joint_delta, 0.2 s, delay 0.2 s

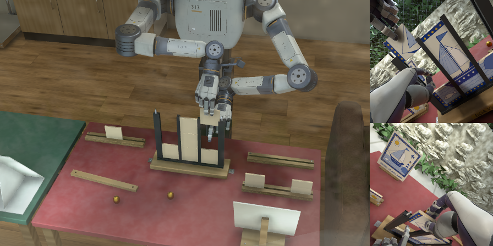R joints 90 6 -94 103 51 -94 97, 502 80 305, 3 -5 -100, 100 -2 3, 3, tips 14 37 124, 24 54 126, 6 55 126, -10 43 56, -22 42 51. L joints 58 34 -116 122 -22 -94 112, 448 92 130, 50 0 -87, -87 0 -50, 0, tips 33 -78 95, 29 -109 121, 5 -40 64, -10 -38 59, -22 -37 55. Torso joints 822. Base. Camera 1880 337 1419, -74 -19 -64, -22 97 -4

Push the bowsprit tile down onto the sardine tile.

R450505461496440535525497t502509497i499496499m500496498r500500500l500500501 L500500500500500499500500t500500500m500500500r500500501l500500500 B500500500
